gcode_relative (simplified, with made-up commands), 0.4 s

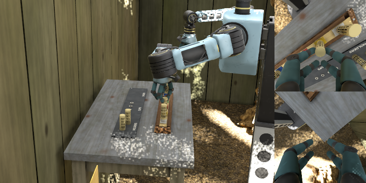R 339 -382 179, 0 0 -100, 86 -50 0, 34, tips 18 -25 131, 19 25 131, -19 25 131, -19 -26 131. L 365 87 100, 1 0 -100, 41 91 0, 19, tips 18 18 130, 19 -18 131, -19 -10 128, -19 9 128. Base. Camera -30 1675 734, 29 -89 -35, -95 -31 1

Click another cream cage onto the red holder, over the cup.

T1 G91 G1 X0.0 Y0.0 Z0.0 A0.0 B0.0 C0.0 S35.2
T2 G91 G1 X-0.1 Y-0.2 Z-1.0 A0.0 B0.0 C0.0 S1.7
T2 M100 (thumb) 0.0 -27.3 -19.2
T2 M100 (index) 0.0 38.5 -34.3
T2 M100 (middle) 0.0 38.1 -30.6
T2 M100 (ring) 0.0 -36.1 -30.3
